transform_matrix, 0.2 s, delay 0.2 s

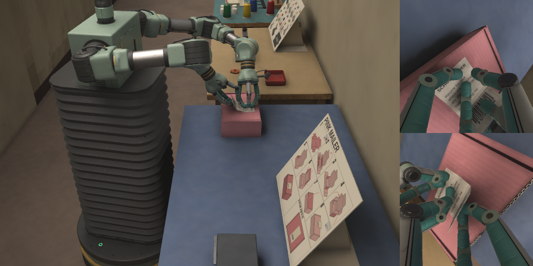R 474 120 104, 56 11 -82, -81 -16 -57, 15, tips 0 -33 146, 3 -5 146, -7 -3 146. L 547 130 95, 12 -57 -81, 15 -80 58, 16, tips 0 17 147, 13 -8 146, -13 -8 146. Base. Camera 745 -1447 980, -21 81 -54, 97 23 -4
right matrix: 0.190 -0.808 0.558 0.474 -0.982 -0.156 0.109 0.120 -0.001 -0.568 -0.823 0.104; gripper: 0.015; thumb: 0.000 -0.033 0.146; index: 0.003 -0.005 0.146; middle: -0.007 -0.003 0.146
left matrix: 0.981 0.153 0.116 0.547 0.192 -0.798 -0.571 0.130 0.005 0.582 -0.813 0.095; gripper: 0.016; thumb: 0.000 0.017 0.147; index: 0.013 -0.008 0.146; middle: -0.013 -0.008 0.146
base: 0.000 0.000 0.000

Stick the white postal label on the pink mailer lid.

right matrix: 0.190 -0.809 0.557 0.453 -0.982 -0.156 0.109 0.115 -0.001 -0.567 -0.824 0.112; gripper: 0.024; thumb: 0.000 -0.034 0.146; index: -0.013 -0.008 0.136; middle: 0.009 -0.005 0.137
left matrix: 0.981 0.161 0.107 0.546 0.194 -0.803 -0.563 0.133 -0.005 0.574 -0.819 0.084; gripper: 0.042; index: 0.027 -0.024 0.151; middle: -0.024 -0.021 0.151
